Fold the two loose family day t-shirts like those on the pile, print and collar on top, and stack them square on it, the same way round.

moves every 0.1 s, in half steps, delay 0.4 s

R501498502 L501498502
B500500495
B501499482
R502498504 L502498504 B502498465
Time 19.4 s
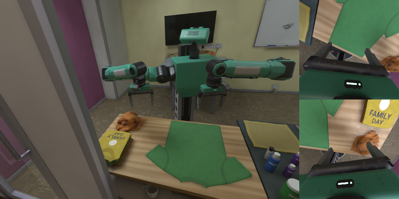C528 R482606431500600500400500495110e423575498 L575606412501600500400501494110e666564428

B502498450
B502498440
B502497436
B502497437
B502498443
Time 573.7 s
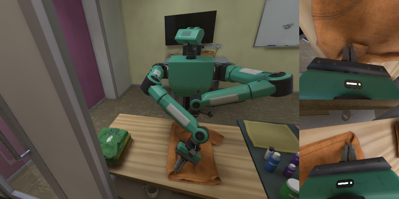C528 R521660360443579479420452535004e499578438 L555657422490599502449497414003e647573403

hold
hold
L498498501
L496498502
R497500504
hold
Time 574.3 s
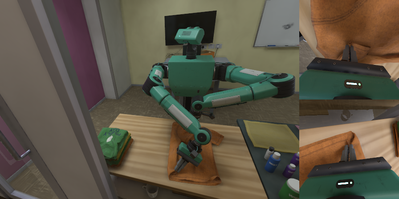C528 R522660360442579479420451535004e500579438 L556658422490599502449497414003e648574403

R499498503
hold
R496498502 L497500504
R493496503 L493500503501500502500
R488496503498500501500 L488500503
R486496504 L486500504500500504500
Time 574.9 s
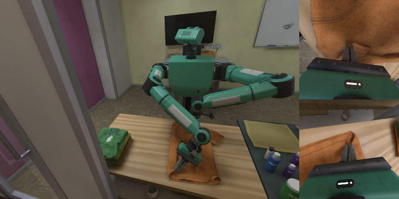C528 R521660360442579479420451535004e500579438 L556658422490599502449497414003e648574403

R486494504 L487500506
R488494503 L487500506499500503500
R491496504 L489500505
hold
L498498501501502502500
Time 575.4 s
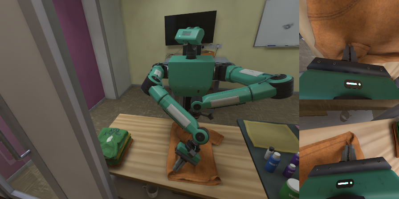C528 R519659360442579479421451536003e497578438 L553658423487599503449496414003e647575403

hold
L501498502500500500500
hold
R499498503500500500505 L499498503500500500510
L499498503500500500505
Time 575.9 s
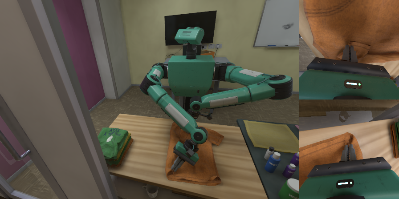C528 R518659360442579479420451536003e496577438 L552658423486599503449495414003e646576403

hold
hold
hold
hold
hold
hold
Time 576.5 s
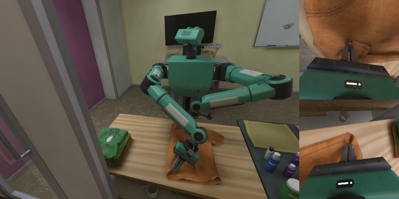C528 R518659360442579479421451535003e496577438 L552658423486599503449496414007e646575403

R501498502500500500508 L498500501498500501508
hold
L501498502
hold
R501498502498500501507 L501498502499500498507
R502498504
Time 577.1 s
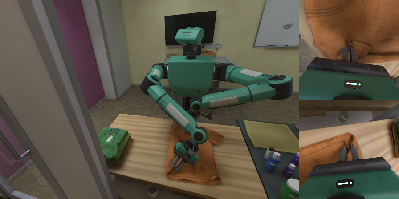C528 R518659360442579479421451535015e497577438 L552658423486599502449495414014e646575403

R508490503498500496500 L503488501500502500500
R515474499496496491500 L507468501500508500500
R525462497494494487500 L512452501498512501500
R533458495493494486500 L516448501498514501500
R537464494493494486504 L522456499497520499504
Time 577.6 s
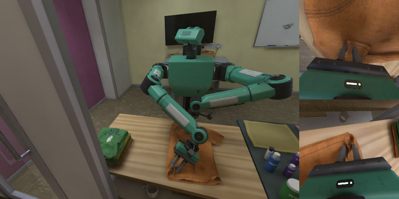C528 R519658360442579478420452536022e497577438 L552658423486599502448495415022e646575403

R539478493494494487500 L522472496495528498500
R539490493497494488504 L524486495495534498504e525490506
R539492493497494488500 L529490495496536497500
R540492492496494486500 L533490495496536497500
R540492492496494486500 L536490496496536500500
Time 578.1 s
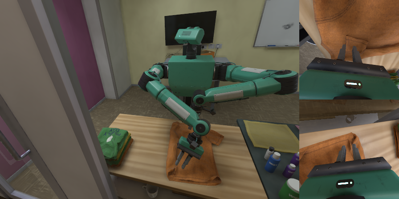C528 R527650359453583471414463534026e494571440 L556647422487599502436493423026e653569405

R542492491496494486504 L539492495496536500504
R545494492496494486500 L541492494495536498500
R545494492497494488500 L545492492496536497500
R546494489497494488500 L548494493496536497500e547502515
R548494489496494486504 L551496491495536498504e549500519
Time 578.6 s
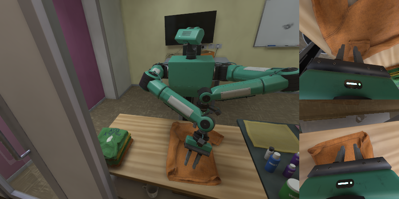C528 R538648356465587466408474530032e496572439 L565644421488599503414491449032e663569407

R550496489496494486500 L555496490495536498500e552502522
R550496489494494487500 L559496490495536498500
R552496489494494487500 L561496489495536498500
R553496486496494486504 L564496490496536497504
R556496487497494488500 L567496488496536497500
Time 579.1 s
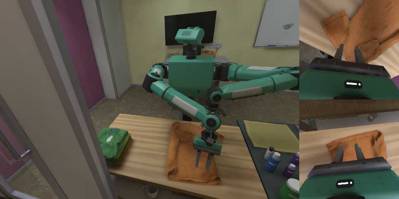C528 R553647352479590461404488525036e501575438 L580643417491600502401491485036e676569412

R542498491498496490500 L553498490496528497500
R519498498 L525498497497514499500
hold
hold
hold
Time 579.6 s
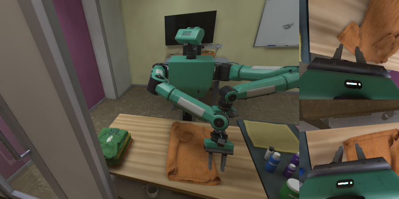C528 R566647349490590458402498520040e508578437 L596643414493600502402492516040e693573421

hold
R501510502498500501500 L501516502499500498500e496502495
R498522501 L503534501e493508494
R496528502501500502500 L502542499
R496526502501502502500 L502540499499500498500
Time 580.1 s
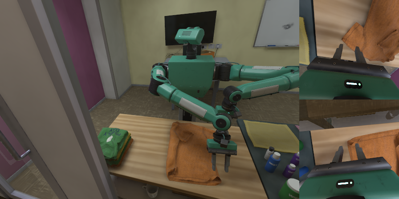C528 R567647348491590457402500520040e508578437 L598643414493600501402493519040e693573422

R496526502 L503540501
R496526502499500503500 L503538501499500498500
R496526502499500503500 L503540501
R497526504 L504536500
R497516504 L503522501
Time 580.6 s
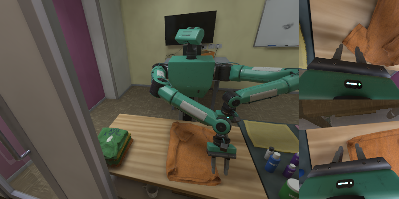C528 R567654348490590457402498521040e509583436 L599652413494600501402494520040e692576420

R499502503
hold
hold
hold
hold
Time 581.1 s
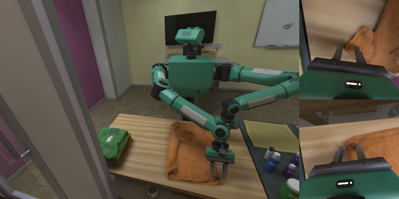C528 R566660348488590457402497521040e510586436 L600661413495600501402495520040e692580419

R498500505 L501502502
R500504509 L504508503
R499506507 L504510505
R498506505 L502506504
R496504502 L499504503
R498502501 L498502501
R498504501 L498502501
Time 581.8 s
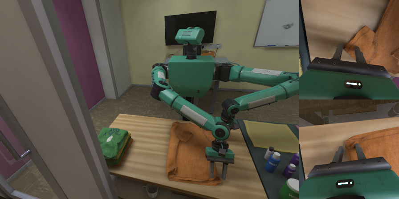C528 R567661348488590457402497521040e510586436 L600662413495600501402495520040e692581420

L499502503
L499504503
hold
hold
R498504501
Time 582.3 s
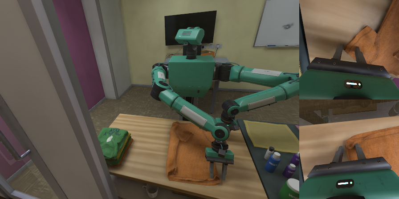C528 R566662348488590457402497521040e510586436 L600664413495600501402495520040e692582420

R498504501500500500493 L496504502500500500493
R495504503 L495504503
R493504503500500500493 L493502503500500500492
R490504502 L491502504
R490504502501500497494 L491502504500500500494
R491504504 L491502504
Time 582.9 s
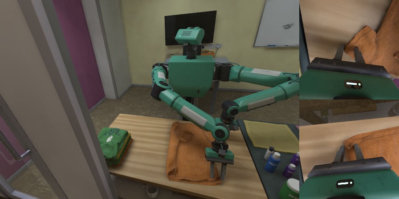C528 R566662348488589457402497521033e510586436 L600664413495600501402495520034e691582419

R493504503500500500493 L493502503500500500493
R491504504 L493502503
R490504502500500500493 L493502503500500500493
R488504503502500499494 L491502504500500500494
R491504504 L491504504500500500495
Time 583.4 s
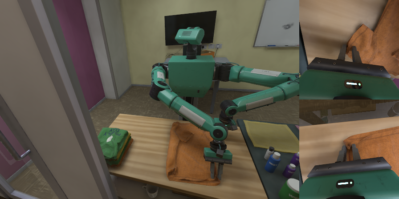C528 R564661349488589457402497521013e508586436 L598664413495600501402495520013e690582418

R491504504 L491502504
R490504502 L493502503
hold
hold
hold
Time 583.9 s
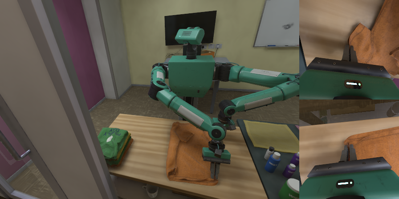C528 R563661349488590457402497521006e507586436 L597664414495600500402495520003e688582417

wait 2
R497498504499500498500 L493484503501498497500
R496494502501500497500 L488464503
R495490503503498496500 L485456505500500496500
R495486503502498495500 L483456506499500494500
R495484503499498494500 L481462507499500494500
R495486503498496492500 L477466507499500494500
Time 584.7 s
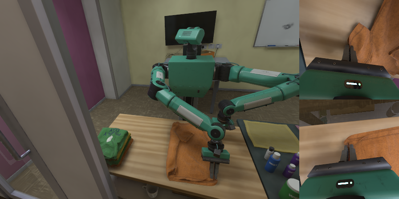C528 R562661349489590457402498521006e505585437 L595661414496600501402496519003e687580416

R495488504500496491500 L472470507498500492500
R491488504500496491500 L469472508498500492500e451472481
R491488504500496491500 L466474507498500492500e451476481
R489490505500496491500 L464478508498500492500e447484481
R486492504499496489500 L459482511498500492500e438484481
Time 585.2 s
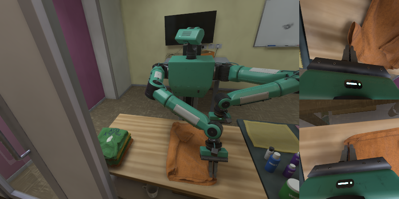C528 R561658349495591458402503518006e500584437 L590651415501600500402501519003e679574412

R483492506498494487500 L454486511498500490500
R478490506498494487500 L451488512497500488500
R477490507498494487500 L446488512497500488500
R479492508498494487500 L446490512497500488500
R481494507498496487500 L447494514498500487500
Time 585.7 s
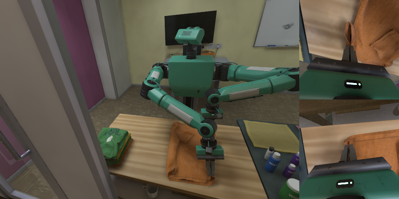C528 R558656350505591458402512514005e492584439 L580646417509600499402509519003e663568407

R480496505498496487500 L451500512498500487500
R483498506498494487500 L452504511497500488500
R483500506498494487500 L454508511498500490500
R485500505498496487500 L456512510498500490500e426504502
R485504505499496489500 L459516511498500490500e431504504
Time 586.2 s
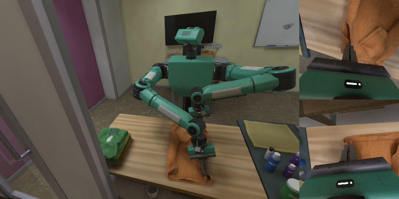C528 R552654351518589457403524509005e480586442 L566643419521598497404521519003e641566404

R487504506499496489500 L459516511497500488500
R486504504498496487500 L460518510497500488500
R488504503498494487500 L460518510498500490500
R489504505499494489500 L462518509498500490500
R489504505498496490500 L466520507498500492500
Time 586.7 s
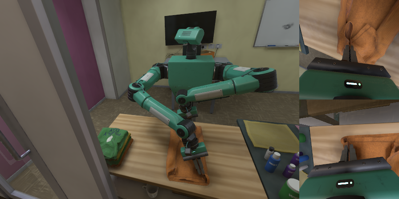C528 R548656352530586458406535504005e472591445 L554647422531595495407532518003e621566404

R488506503498496490500 L467522509498500492500
R493508503498496490500 L469522508498500492500
R493508503498498490500 L469524508498500492500
R493510503498498492500 L472524507498500492500
R495504503497498495500 L485514505497502495500
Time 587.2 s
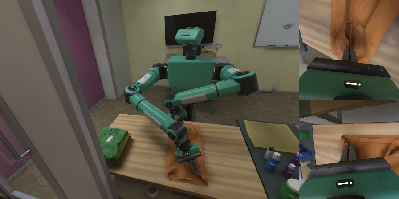C528 R544657352541581458410544499005e466597449 L543653424540591493410541517003e605571407

R499500503499498498500
hold
hold
hold
hold
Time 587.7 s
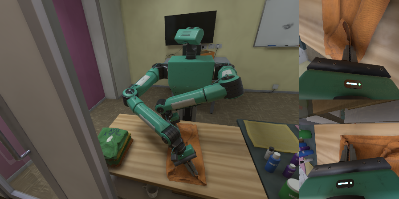C528 R542660353547577458414551496005e464601451 L536658425546588491414547517003e595575410

R503498501
hold
hold
hold
R497498504 L496498502
R493496503 L491498504
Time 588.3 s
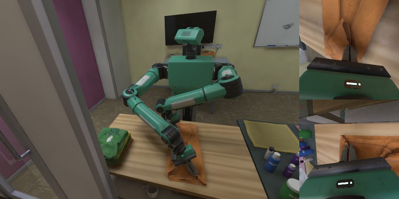C528 R543659353547578458414551496005e464601451 L536658425546588491413547517003e595575410

R489496505 L489498505
R489496505 L491498504
R491496504 L492496506
R493496503 L492496506
L495498503
hold
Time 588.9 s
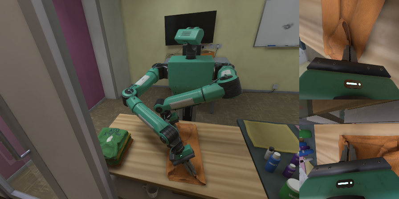C528 R540659353547578458414551496005e462601452 L534658426546588491413547517003e594575411

R501498502
hold
hold
hold
hold
L504498503
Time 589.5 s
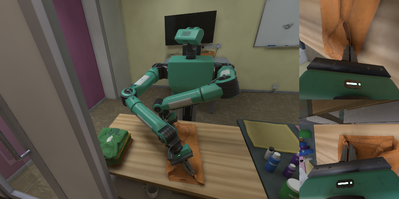C528 R539659353547578458414551496005e461601452 L533658426546588491413547517003e592576411

hold
L503498501
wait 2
R503498501500500500503 L503498501500500500510
R503498501500500500509 L503498501500500500512
hold
R504496503501500502508 L504498503500498500507
hold
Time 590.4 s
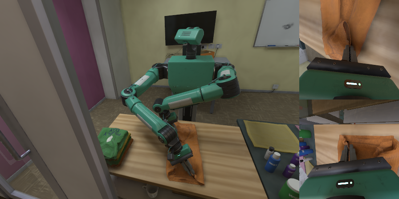C528 R539659353547578458414551496007e461601452 L533658426546588491413547517013e592576411

R503494501 L501496502
R493484503501502506500 L490482502500502504500
R483470506502504513500 L480464505502502508500
R476458509502506514500 L479454508502500508500
R468454513504506514504 L481454507500498509504
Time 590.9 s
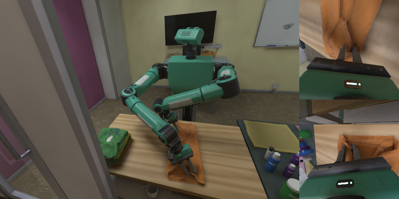C528 R539659353547578459414550496022e462601452 L533657426546588492413547516022e593576411

R467460515510512506500 L493462503500488513500
R469470519515520499506 L508472503499476516503
R471476527516524497500e482472513 L522480505499472516500e548484484
R470474534515524495508 L530480508499472516500
R468474544517524494500 L538480511499472516500
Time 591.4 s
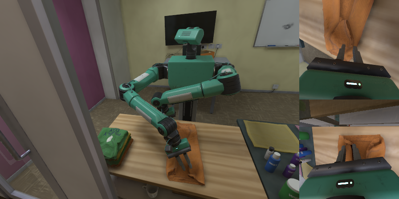C528 R531648356536585460409542507022e458590453 L528646427537593494408537511029e595570411

R468478550518524496500 L545482510500470518504
R470480554518524496500 L549484510500470518500
R473480559517524494504 L553484510499472516500
R474480563517524494500 L554486512499472516500
R476482567518524496500 L553488515499472516504
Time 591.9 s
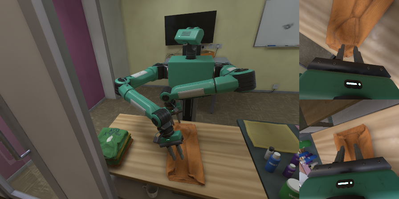C528 R522643366531588465415542532030e451583459 L536642429524597501404524487032e611566407

R481484567518524496500 L552488515501472515500
R485486567516524497504 L550490516501472515500e578492501
R489490565515524495500 L547492515499472516500
R493490565517524494500e480484527 L540494514499472516504
R500492562517524494500 L532496516499472516500
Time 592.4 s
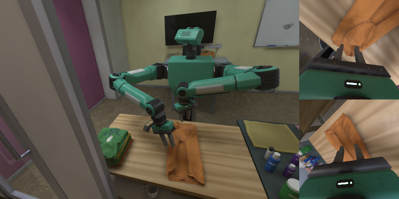C528 R515638383528592473428539557034e441578469 L550639432508600504408509461036e633564404

R508496558518524496504 L527496514499472516500
R513498556518524496500 L519498513503474512500
R518498556515526495500 L515500513506474508504
R517502559514528496500 L510504513507474506500
R517504560514528496504 L511504515507474506500
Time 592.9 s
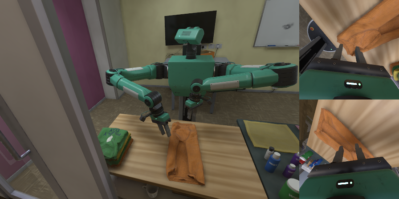C528 R514636400527594480446532578042e435574477 L560637436491600502422494438040e652563406

R518506562514528496500e494492512 L511506515507476506500
R521508563514526496500e493492512 L510508513505476506504
R522510565514526496500e491496513 L510510511505474506500
R521512568514528496504e491500513 L509510514507474506500
R523514571514528496500e495502509 L508512512507474506500
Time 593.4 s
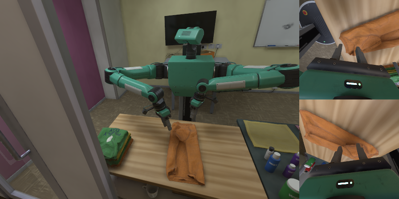C528 R519637415527595486470523593046e432572481 L563639439483598505439494421044e659565407

R525516572514528496500e494504507 L508514512508476507504
R525518572514528496500e494504507 L507516510508476507500
R528520573515528495504e495504504 L507518510505474506500
R529522575515528495500 L506520513505474506500
R527520571514526496500 L503520512507476506500
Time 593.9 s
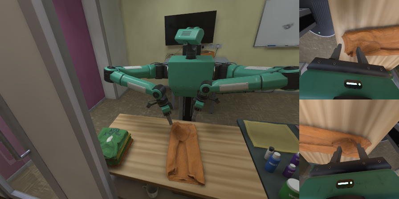C528 R525641434528596490496512599050e430572485 L566642442476597507461497408052e664569407

R517512545507516497500 L503512507
L501502502501496502500
hold
R501500502 Le500494500
hold
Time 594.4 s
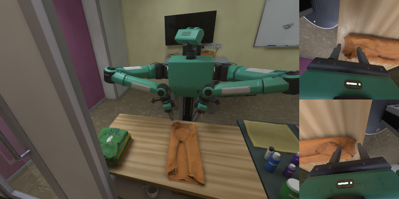C528 R531647451530595494519500598054e430573485 L567647445470595506481500402052e667574408

hold
hold
hold
R504514498500500500504 L501516502
R507530497500500500509 L499532503
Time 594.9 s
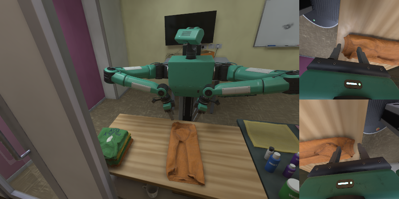C528 R531647451530595494519500598054e430574485 L567647444470595506481500402052e668573408

R507536497499500498500 L498538501
R507534497499500498505 L500536500499502503500
R505534497 L499538503
R508532498499500498500 L499534503501500502500
R506520499 L501520502
hold
